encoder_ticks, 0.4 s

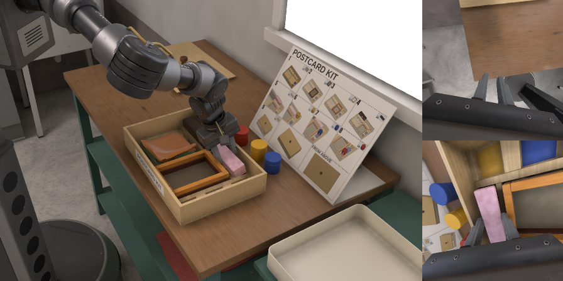R joints 102 131 -130 106 -45 -21 14, 109 -685 54, 21 -20 -96, -68 67 -29, 39. L joints 97 12 -106 104 -61 -3 117, 497 15 206, 11 -24 -97, -90 -43 0, 20. Torso joints 819. Base. Camera -880 -931 842, 78 23 -59, 28 -96 0
3205,3534,568,3259,1541,1814,2203,39,3153,2181,845,3234,1353,2008,3385,20,819,0,0,2048

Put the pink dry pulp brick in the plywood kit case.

3202,3534,572,3262,1539,1815,2205,54,3153,2181,845,3234,1353,2008,3385,20,819,0,0,2048
